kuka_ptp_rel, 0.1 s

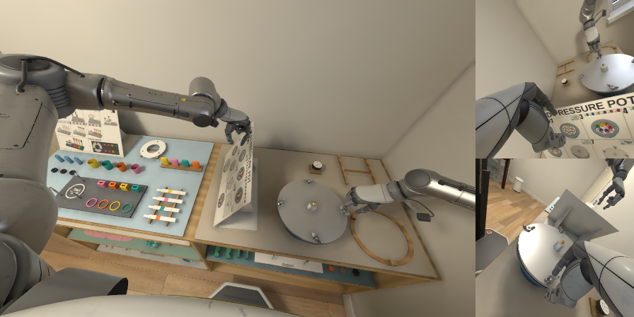R joints 33 80 -58 108 112 -45 -67, 484 -384 987, 1 0 -100, 14 99 1, 16, tips 15 28 134, 16 73 135, 6 47 80, -11 44 72. L joints 81 56 -90 113 74 -35 19, 633 78 1155, 1 0 -100, -48 87 0, 24, tips 14 -23 135, 17 -79 136, 7 -47 80, -11 -44 71. Torso joints 932. Base. Camera 132 9 1628, 65 9 -76, 14 -99 0

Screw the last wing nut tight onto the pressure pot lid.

R: PTP_REL {A1 -0.34, A2 -0.77, A3 -0.17, A4 -0.61, A5 -0.51, A6 0.29, A7 -0.21}
R: GRIP(12.2)
R: SET_index({index_x 0.1, index_y 2.2, index_z 0.0})
L: PTP_REL {A1 0.01, A2 0.00, A3 0.02, A4 0.14, A5 -0.21, A6 -0.07, A7 0.23}
L: GRIP(23.4)
